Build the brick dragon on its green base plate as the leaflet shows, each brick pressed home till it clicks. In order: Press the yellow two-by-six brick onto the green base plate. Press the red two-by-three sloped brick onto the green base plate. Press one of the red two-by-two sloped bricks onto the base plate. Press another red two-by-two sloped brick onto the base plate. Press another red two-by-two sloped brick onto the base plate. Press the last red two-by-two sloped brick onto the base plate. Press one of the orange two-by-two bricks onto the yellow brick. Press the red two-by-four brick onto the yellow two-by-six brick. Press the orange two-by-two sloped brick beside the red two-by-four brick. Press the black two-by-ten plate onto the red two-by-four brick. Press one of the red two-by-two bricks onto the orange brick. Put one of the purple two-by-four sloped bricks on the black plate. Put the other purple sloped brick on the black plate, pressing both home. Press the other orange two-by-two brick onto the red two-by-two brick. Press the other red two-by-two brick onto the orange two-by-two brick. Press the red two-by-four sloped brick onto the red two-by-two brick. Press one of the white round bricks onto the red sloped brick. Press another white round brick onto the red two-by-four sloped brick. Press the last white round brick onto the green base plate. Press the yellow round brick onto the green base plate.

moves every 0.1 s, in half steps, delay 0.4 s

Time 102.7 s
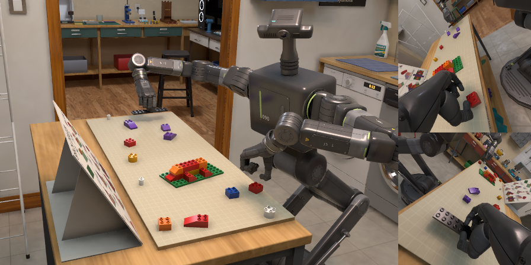C521 R454649698500600500551500414007t517530607i518562608m506544568r490540560l479540555e510611741 L552649545499600500568500427014t517474607i517433608m507457574r490460566l479461560e640605501

R538488392498460498500t500505497i501493496m500500498e447454451
R540488391498458498500t500506497i501492496r500501499l500500499e445446441 Le500494500
R540488393498456500500r500501499e443444429
R538488396500456500500t501508496i502491496e443450421
R538486396498456500500e445452410
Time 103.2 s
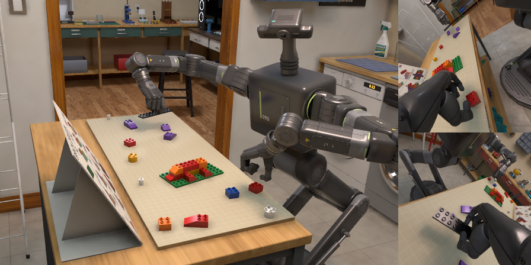C521 R464643671500600501575501434008t517530607i518562608m506545564r490542557l478541552e500603734 L552649545500600500568500427014t517474607i517433608m507457574r490460566l479461560e640605501

R536486396498456500500e450454403
R539488398498456500500e455458394
R539488398500456498500
R539488398500456498500
R538488396498456500500
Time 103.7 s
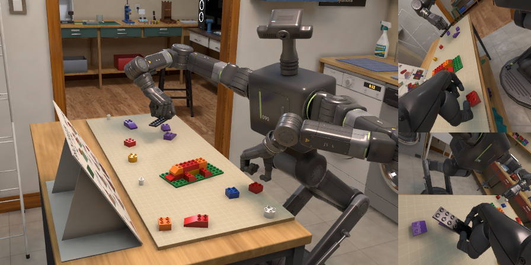C521 R473640644500600501594500466008t518530607i518562608m506545563r490543556l478541551e485590715 L552649545500600500568500427014t517474607i517433608m507457574r490460566l479461560e640604501

R538488396498458500500
R538488396498458500500
R538488394500458500500t500506497i501492496e505484365
R540488391500460500500t500504498i501494497
R542490391500462500500t500503499i501495498
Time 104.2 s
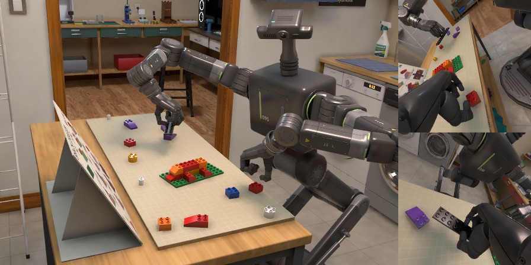C521 R483638616500600500600500507008t518530607i518562608m506545563r490543556l478541551e475581680 L552649545500600500568500427014t517474607i517433608m507457574r490460566l479461560e640604501

R542496391498464500500t500503498m500500501r500500501l501500501
R542504391498466500500
R540514393498470500500i501494497
R533528411500476500500t500504498
R525538435498482500500t500505497i501493496
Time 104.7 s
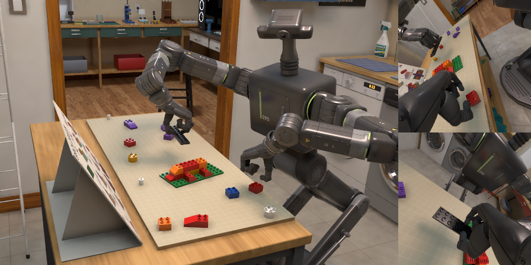C521 R492635591501600501593499538008t517530607i518562608m506545563r490543556l478541551e477579653 L552649545500600500568500427014t517474607i517433608m507457574r490460566l479461560e640604501

R514538463498488502500t500506497i501492496m500500499r500501499l500500499
R505528485t500503498i501494497
R502514498i501495498
Rm500500501r500499501l500500501
R501500504
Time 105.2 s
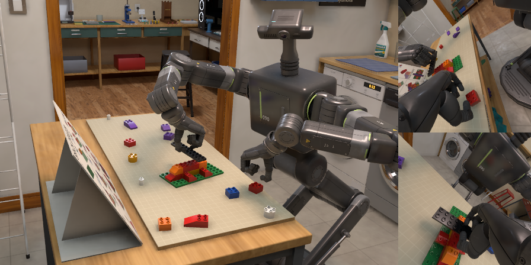C521 R501640567501600501581499558008t517530607i518562608m506545564r490542557l479541552e489586625 L553649545500600500568500427014t517474607i517433608m507457574r490460566l479461560e640604501

Rm500500502
hold
hold
hold
R499498506 L499498504
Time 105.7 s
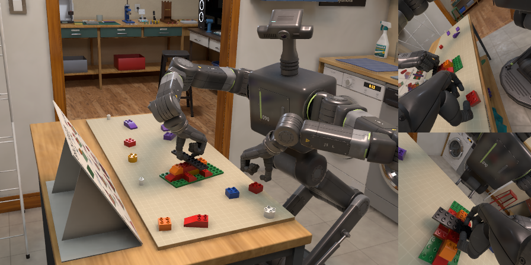C521 R501645565500600500580500560008t517530607i519562608m506545564r490542557l478541552e490588622 L552649545500600500568500427014t517474607i517433608m507457574r490460566l479461560e640604501

hold
L499498504
L499498504
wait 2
R499506504
R499514504498500498500
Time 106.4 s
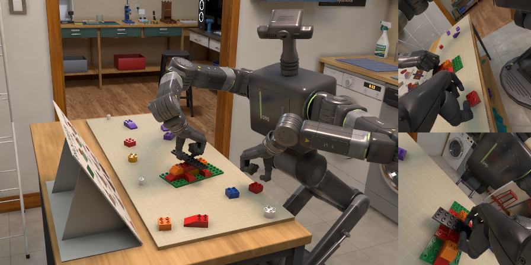C521 R501645565500600500580500560008t517530607i519562608m506545565r490542557l478541552e490588622 L552649545500600500568500427014t517474607i517433608m507457574r490460566l479461560e640604501

R499514506
R499506504
R500500502
R500500500
R502500502
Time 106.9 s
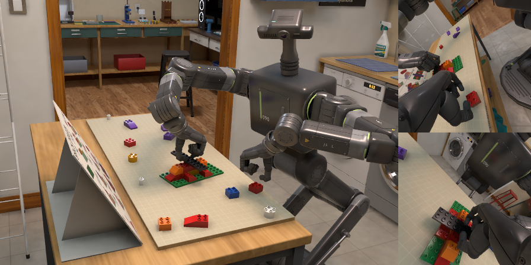C521 R501646566500600500580500560008t517530607i519562608m506545565r490542557l478541552e489589622 L552649545500600500568500427014t517474607i517433608m507457574r490460566l479461560e640604501

hold
R501500504t500504498i501494497
Ri501493497m500500499
R501502504t500505497i501492496m500500498r499501499l500500499
R500504502t500506497
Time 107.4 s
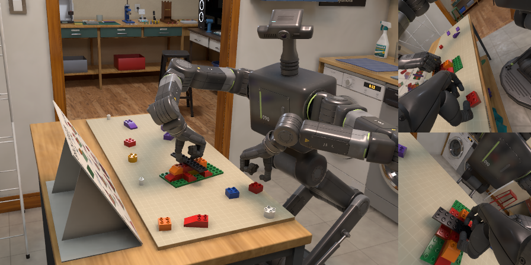C521 R501647566500600499580500560008t517530607i519562608m506545565r490542557l478541552e489589623 L552649545500600500568500427014t517474607i517433608m507457574r490460566l479461560e640604501

R500512502t500507497i501491495
R502520502500500502500i501490495r500500499
R502526502
R502526502t501508497i501491497
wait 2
R502512502t501506498i501493499
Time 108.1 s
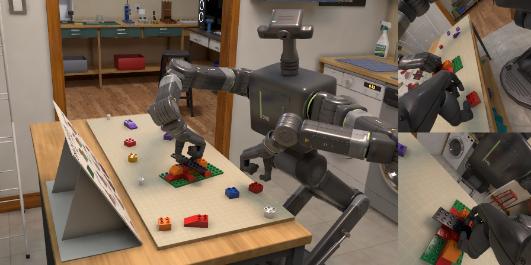C521 R501648566500600499580500560008t517530607i518562607m506545563r490543556l478541551e489590623 L552649545500600500568500427014t517474607i517433608m507457574r490460566l479461560e640604501

R502500502t500502500i500497500e503494495
R502496502t500499500i500501500
R502494502t500498500 L502500502
R502488502500500500500t500497500i500502499 L505514503500498500500
R501478504t500500499i500500499 L507530503
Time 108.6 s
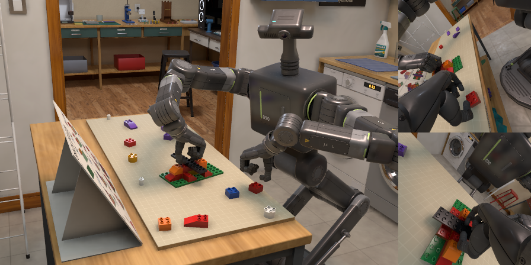C521 R501648566499600500580501560008t517530606i518562607m506545563r490543556l478541551e489590622 L552649545500600500568500427014t517474607i517433608m507457574r490460566l479461560e639604501

R496464513500502500500t500498500i500503500m500500502r500499501l500499501 L505536503
R488454524500508500500i499503501m500499505r500498504l501499504 L502528502t500497500i500503500
R467452557500518500500i499503501m500498507l501499503 L500516502t500495500i500505500
R449458588500526500500m500499507r500499507l501499506 L498506502
R436474609500534498500i500501501m500500505 Li500500501
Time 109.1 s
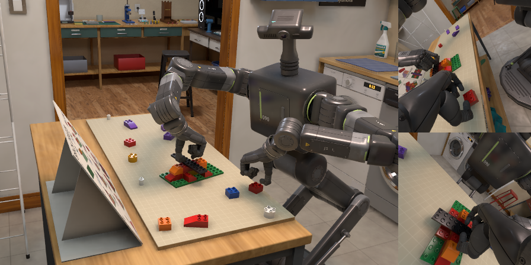C521 R501645566500600500580500560011t517528606i518564606m506545564r490543556l478541551e489587623 L553654545500600500569501427014t517474607i517433608m507457574r490460566l479461560e641606501

R435488613500538498500m500501503r500500504l500499504 L500500502i500499500
R436500609500542500500r500500502e463490626 Lt500500499i500502499m500500499l500500499
R440502606502544500500m500500501 L500498502t501498498i501505498m500500497r500500497l500500497
R441504604502544500500 L500496502t501495497i502508497
R441506604500546500500l501500500 L500492502i501506498m500500497r500500497l501500497
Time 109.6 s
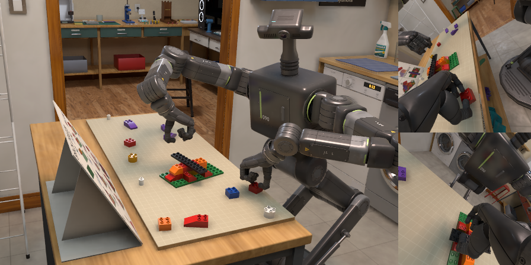C521 R490637583500600500590500544013t517526606i517567608m506543573r490541564l479539558e481582640 L553656545500600500569501427008t517470607i518436608m507457574r490460566l479461560e640606501

R441508604500548500500 L499482504t500493497i501508497m500500497r500500497l501499498
R441506604500548500500 L493470507m500500497l501499498
R441506602500548500500e515514605 L475456519498502500500t500493497m500500497r500500497l500500498
R442506600500548500500e521514598 L451448533498504500500t500492497m500500497l500500498e426476485
R441506600500548500500e525516593 L424448550500506498500m500500497r500499497l500500498
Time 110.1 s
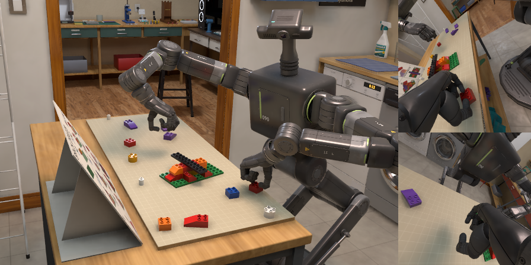C521 R474638611500600500600500503014t517526606i517567608m506543574r490540566l479539559e474582678 L552655545500600501569501427007t518469606i518438607m507457570r490460562l479460556e641606501

R441506602502548500500 L407454561500506500500
R441508602502546500500 L400462566500508500500m500499497r500499498l500499498
R441508604500546500500 L398464567500508502500
R441506604500544500500 L400466566500508502500
R442506606500542500500 L402470564500506502500m500499499r499499499l500499499e375476530
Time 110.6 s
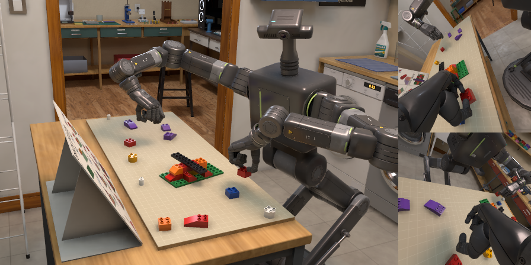C521 R459640636500600500592500462014t517526606i517567608m506543574r490540566l479539559e480587703 L539644554500600500566500425007t517469607i518438608m507457566r490459558l479460553e621601498

R440510606502538502500 L416488555500504502500e398484532
R441514604502536502500 L435506544500504502500e424494528
R449518592502530502500 L464520525
R460522574500520500500 L485522509
R474522547500512500500 L498514500
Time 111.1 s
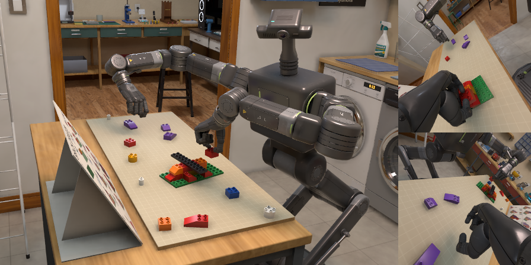C521 R445643659501600499574499433014t517526606i517567608m506543574r490540566l479539559e485592716 L516637569500600500562500421008t517469607i518438607m507455563r490458557l478458551e594597502

R486518525
R495512509502502502500
hold
hold
hold
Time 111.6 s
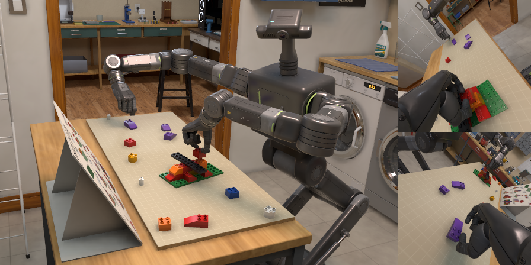C521 R434648678501600499560499420014t517526606i517567608m506543574r490540566l479539559e488596720 L508641573500600500561500421008t517469607i518438607m507455563r490458556l478458551e583597506

hold
hold
R504496497 L504498497
R505496495 L506498497
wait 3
L504508499500504498500
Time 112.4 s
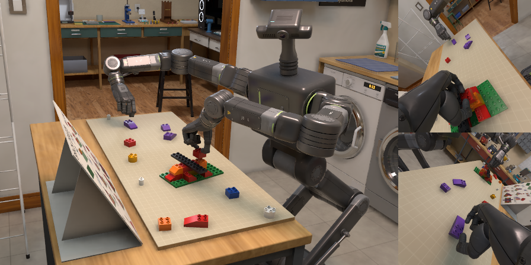C521 R434649679500600500559500420014t517526606i517567608m506543574r490540566l479539559e488597720 L509641573500600500561500421008t517469607i518438607m507455563r490458556l478458551e583597506

L506518499499506494500
L506516499
L504508501
L502502500
L500500500
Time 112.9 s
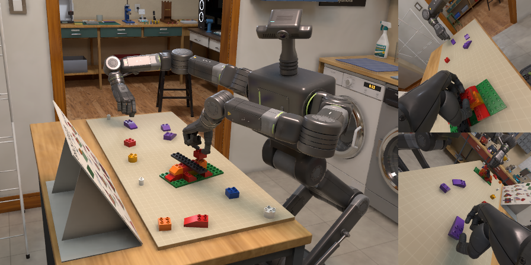C521 R434649678500600500559500420014t517526606i517567608m506543574r490540566l479539559e488597720 L509642573500600500559499420008t517469607i518438607m507455563r490458556l478458551e584598505

L500500498
L502500498
L504500499
hold
L504502499
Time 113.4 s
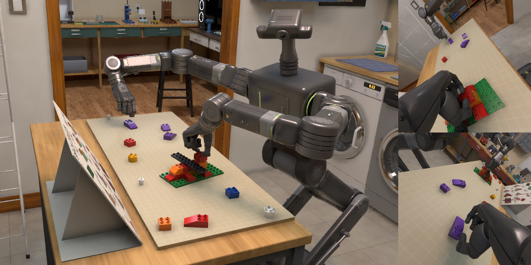C521 R434649678500600500559500420014t517526606i517567608m506543574r490540566l479539559e488597720 L509644573502600499559498419008t517469607i518438607m507455563r490458556l478458551e583599506

L502506500
L502512500500500502500
L502520500
L504526499500500502500
L502528500
hold
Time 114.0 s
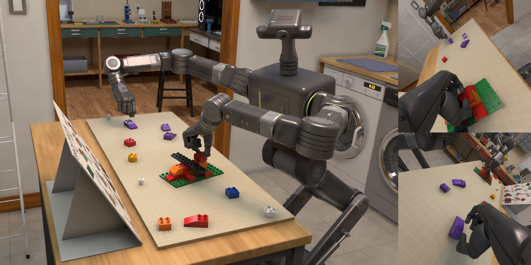C521 R434649678500600500559500420014t517526606i517567608m506543574r490540566l479539559e488597720 L509644573502600500559498419008t517469607i518438607m507455563r490458556l478458551e583599506

hold
L502526500
hold
hold
L502512500t500496499i500505499
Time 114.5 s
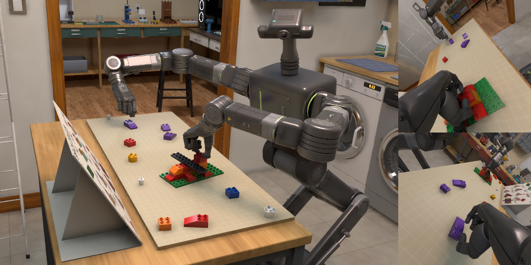C521 R434649678500600500559500420014t517526606i517567608m506543574r490540566l479539559e487597720 L509645573500600500559500419008t518469605i518437606m507455563r490458556l478458551e583600505

L502500500t500499500i500501500
L502496500t500501500i500499500
R502498500 L502494500500500502500t500502500i500498500
R505514503 L502488500
R507530505 L504480499t500500499i500501500
R507534505 L503468493502496500500t500502500i500498500m500501504r500500503l501502502
R504526501t500503500i500497500 L501462484504490499500i499497501m500501506r500501504l500501503e515478495
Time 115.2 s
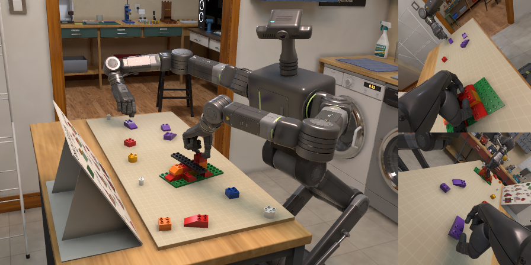C521 R434649678500600500559500420014t517526606i517567608m506543574r490540566l479539559e488597720 L509645573501600500558499419009t518470606i518437606m507455563r490458556l478458551e583600505

R502514500t500505500i500495500 L500464455508476501500m500500506r501503504l501502506
Ri500495500 L498472429514462501500m500500506r500501505l500501504
Ri501495500 L498484417519452503500t500501501m500501505r500500504
Rt500497500i500495500 L498494417519448503500m499501504r500499503l500500502
Rt501498500i500499500 L498498421517448505500r500500502
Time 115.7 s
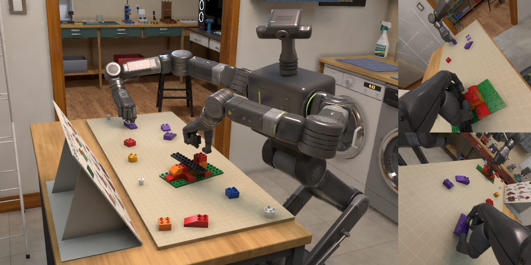C521 R434656679500600500559500420011t517528606i517566608m506543574r490540566l479539559e488598721 L509639571500600502562501422013t518473606i517434607m507456567r490459559l478459553e585598505

R502498502t501502499i501498499 L499498423517448507500m500500501r500500502
R502496502t501506497i501496497m500500497r500500497l500500498 L498500421518450509500l500500501e567508488
R502492500t500508497i501493497l501500497 L500502421516452509500e558502494
R503480495t500505497i501494497m500500497r500500497 L501504427512460508500
R508466488t500506497i501492497m500500497r500500497l501501497 L501506437507470507500
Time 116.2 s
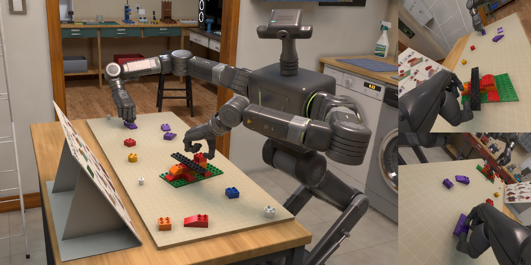C521 R434656679500600500559500420008t518529607i518561608m506543574r490540566l479539559e488598720 L508636550492598517590514459014t518474607i517433607m506457574r490460565l478460558e604600499

R522452466m500500497 L500516455505482505500l501501501
R539440436t500506497m500500497r500500497l500500498 L499518474
R557442407t500507497m500500497r500501497l500500498 L502510489500496502500
R569452386i502491496m500500497l500500498
R575464375498500500500i502491495m500500497r500501498l500501498e496482489
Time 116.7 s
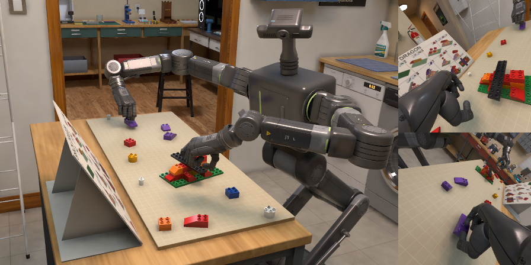C521 R435652678500600500559500420007t518530607i518562608m506543569r490540561l479539555e488598721 L507638534481596522597522488014t518474607i517433607m506457574r490460566l478460559e614601498

R577472371r500501498e488476478 L502498500
R577476371m500501498l500501499e480472465
R579480370e476472457
R579480370m500501499r499501499l500501499e472466444
R579480370e470462432
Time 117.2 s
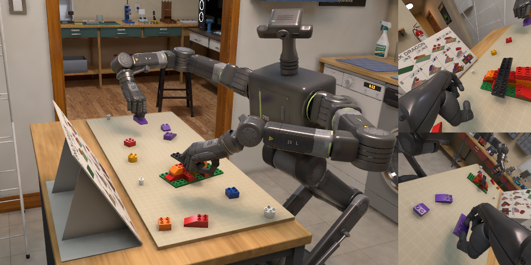C521 R450641652500600500560500420007t518530607i518562609m507544565r490541558l479540552e489595721 L506640532479595522597523491014t518474607i517433607m506457574r490460566l479461560e616602498

R579480370e470460422
R578480368e472458413
R576480369
R577480371
R577482371
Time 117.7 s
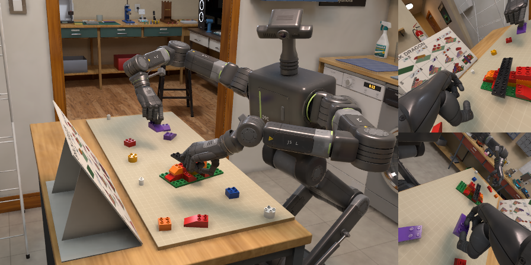C521 R470636618500600500560500420008t518530607i518562608m506545563r490543556l478541551e482585706 L506640532479595522597523491014t518474607i517433607m506457574r490460566l479461560e615602498

R577486371
R577494371
R573504375498498498500
R563520395
R547534421
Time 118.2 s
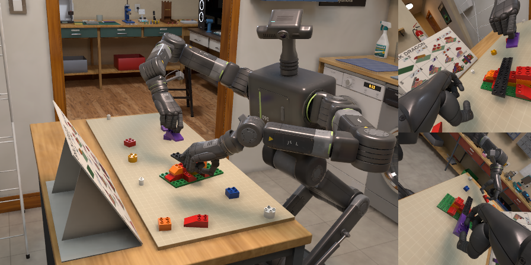C521 R487632589500600500560500420008t518530607i518561608m506545563r490543556l478541551e478577686 L507640532479595522597523491014t518474607i517433607m506457574r490460566l479461560e615602498

R526536455
R511532480
R503518495
hold
hold
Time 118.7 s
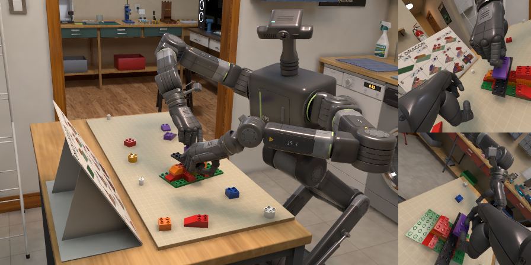C521 R502636563501600500560500420008t518530607i518561608m506545563r490543556l478541551e479573658 L507640532479595522597523491014t518474607i517433607m506457574r490460566l479461560e615602498

hold
hold
hold
R497498505 L499498504
R497498507 L497498507
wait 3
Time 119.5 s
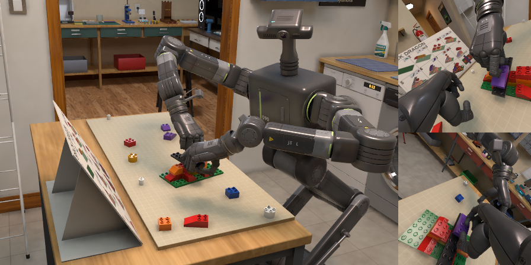C521 R503639562501600500560499420008t518530607i518561608m506545563r490543556l478541551e479575655 L507640532479595522597523491014t518474607i517433607m506457574r490460566l479461560e616602498

R498508502500498500500
R498516502502496498500
R500516502502496498500
R502508500
R500502502
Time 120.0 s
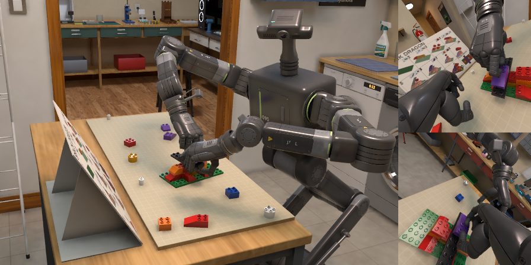C521 R502640562501600500561499420008t518530607i518561608m506545563r490543556l478541551e478575655 L506640532479595522597523491014t518474607i517433607m506457574r490460566l479461560e615602498

R501500504
R499500504
R498500502
hold
R502502500
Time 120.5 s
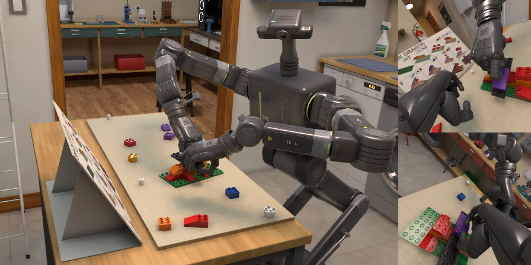C521 R502642562502600500562499422008t518530607i518562608m506545563r490543556l478541551e478577654 L506640533479595522597523491014t518474607i517433607m506457574r490460566l479461560e615602498

R500502502 L500498502
R500504502
hold
R500506502
hold
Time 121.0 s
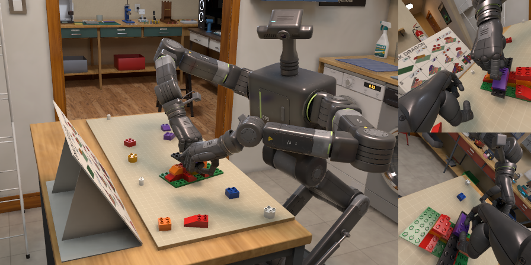C521 R502642562502600500562499422008t518530607i518561608m506545563r490543556l478541551e478578654 L506640532479595522597523491014t518474607i517433607m506457574r490460566l479461560e615602498

hold
Rt500504498i501495498
R500506502t500500501i500499500
Rt500499500i500501500
R500502502t500498500i500502500
R500496502t500497500i500503500
R501484504t500499501i500501501
R498468513500498500500t499496500i499505501
R495456529498496500500t499498500m500499505r500498503l501498502
R485462566498490500500m500499506r500498506l501498505e496486558
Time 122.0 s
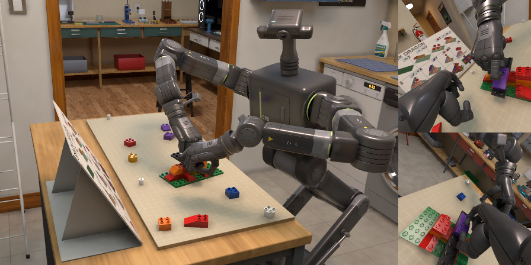C521 R502643562502600500562499422009t518529606i518562607m506545563r490543556l478541551e478578654 L506640532479595522597523491014t518474607i517433607m506457574r490460566l479461560e615602498

R475474600500484500500m500500506r500498506l500499504e491498585
R467492622500478500500m500500506r500500502l500500502
R466504628500474500500m500500505r500500502l500500502
R467516626500472502500r500500502
R467518626502472502500m500500502
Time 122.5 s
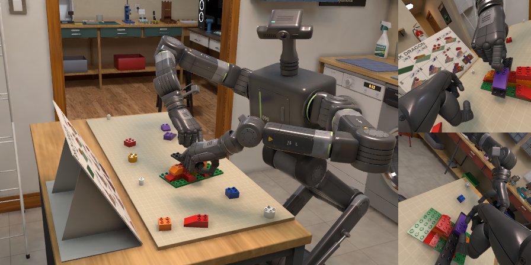C521 R500636570501600500565499424015t517526607i518568608m506544568r490541560l479539554e477575665 L506640532479595522597523491014t518474607i517433607m506457574r490460566l479461560e615602498

R469516623502472502500r500500502l501500502
R467516624502470500500r500500502
R467516622500470500500r500500502
R467518622500472500500l500500501e524528579
R469520623502474502500
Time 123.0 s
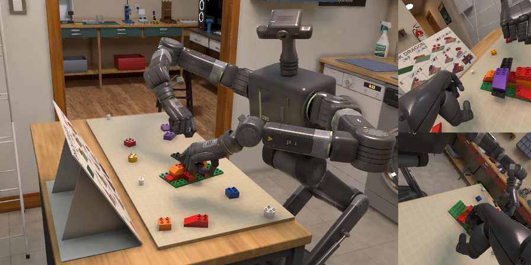C521 R492637597500600500579499438015t517526607i517568608m506544574r490540563l478539557e476581686 L506640532479595522597523491014t518474607i517433607m506457574r490460566l479461560e615602498

R469522621502476502500
R474524604502482502500
R478526583502486500500
R485526555
R491524532
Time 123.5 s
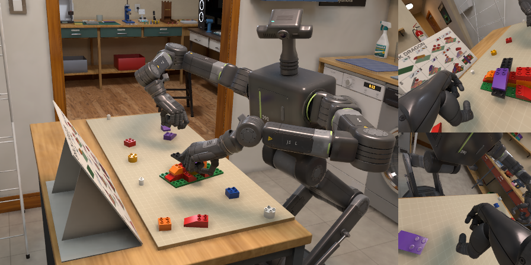C521 R484642630500600499592500460015t517526607i517568608m506544574r490540566l478539559e483591712 L506640533479595522597523491014t518474607i517433607m506457574r490460566l479461560e615602498

hold
hold
R502498500
hold
hold
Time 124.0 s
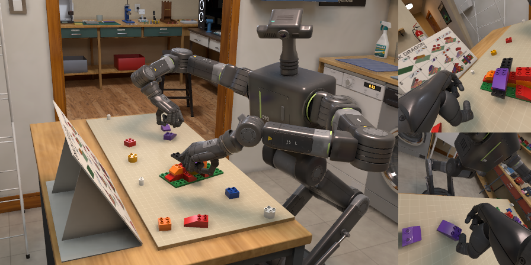C521 R479648646500600500595500468015t517526607i517568608m506544574r490540566l478539559e487596719 L506640533479595522597523491014t518474607i517433607m506457574r490460566l479461560e615602498

hold
hold
R504498497
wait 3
R500516502500498500500
R499534504
R499538504
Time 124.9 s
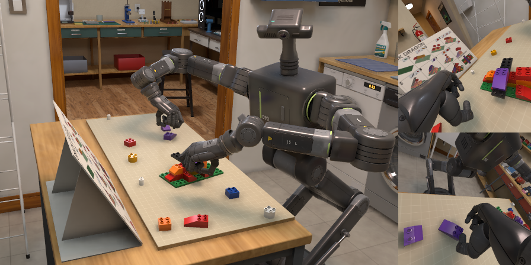C521 R479649646500600500595500468015t517526607i517568608m506544574r490540566l478539559e487596719 L506640533479595522597523491014t518474607i517433607m506457574r490460566l479461560e615602498

R498526502t500503499i500497499
R502514500498500502500t500505499i500494499
R502506500i500495500
Ri501495500
Rt500498500i500499500
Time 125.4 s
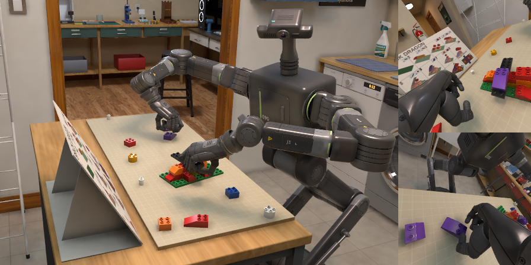C521 R479655646500600500595500469015t517526607i517568608m506544574r490540566l478539559e486597718 L506640533479595522597523491014t518474607i517433607m506457574r490460566l479461560e615602498

R500500502t500502499i500497499m500500498r500500499l501500499
R500498502t501505498i501495498m500500497r500500497l501500497
R500496502t501506497i501494497m500500497
R502492500t501507497i501492497m500500497r500500497l501500497
R504482497500498500500t500505498i501494498m500500497r500500497
R505470491500496500500t500502499i501496499m500500497l500500498
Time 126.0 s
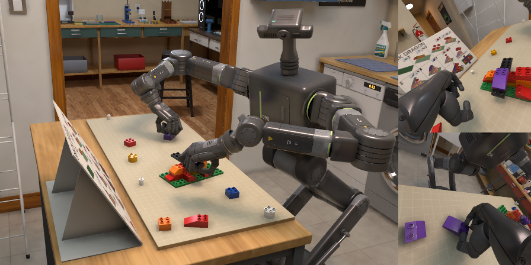C521 R479656646499600500595500469009t517529606i518562607m507544574r490540566l478539559e486598718 L506640533479595522597523491014t518474607i517433607m506457574r490460566l479461560e615602498

R509456470500490500500m500500497r500500497l500500498e483474473
R515448445500482500500m500500497l500501498e470464446
R522450419500474500500r500501498e461458418
R528458404500468500500e457458394
R528466395500462500500
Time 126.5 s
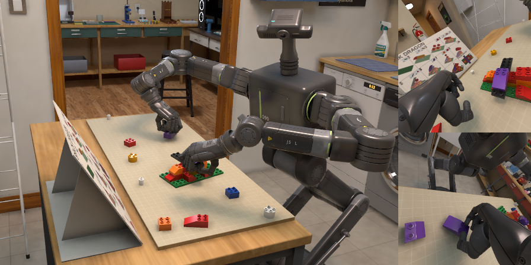C521 R479653646499600500595500470007t518530607i518562608m507544569r490540561l479539555e486597718 L506640533479595522597523491014t518474607i517433607m506457574r490460566l479461560e615602498

R530474395500460500500m500501499r500502499
R531476397500458500500t500503498i501495497l500501499
R529478401500458500500
R527476400500458500500t500502499i501495498
R527478402500458500500
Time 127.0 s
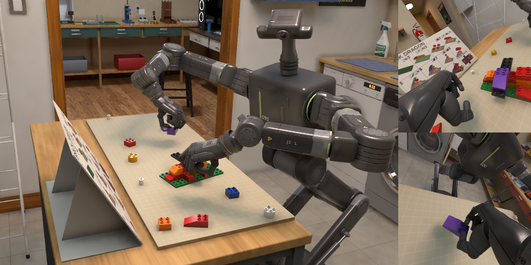C521 R484642623500600500600500496007t518530607i518562608m507544566r490541559l479540553e476586691 L506640532479595522597523491014t518474607i517433607m506457574r490460566l479461560e615602498

R527478400498458500500
R529478397498460500500l500500501e527492367
R528482395498462500500e539494365
R529488397500466500500
R525504412500472500500t500504497l501500499
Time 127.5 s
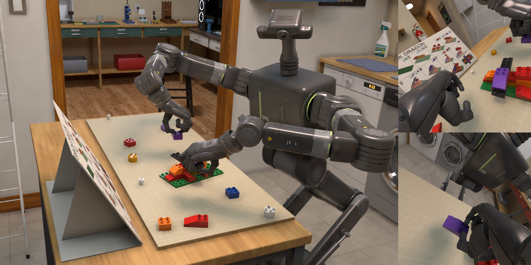C521 R491637598500600501595500532008t518530607i518562608m507545565r490542558l478541552e475583659 L506640532479595522597523491014t518474607i517433607m506457574r490460566l479461560e615602498

R518520432500480500500t500505497i501494497m500500499r500500499
R509528462498488502500i501493496m500500498l500500499
R503524485t499503498i500495497r499501499
R502514498t499502498i500496498m499500500r499500500
Rm500500501
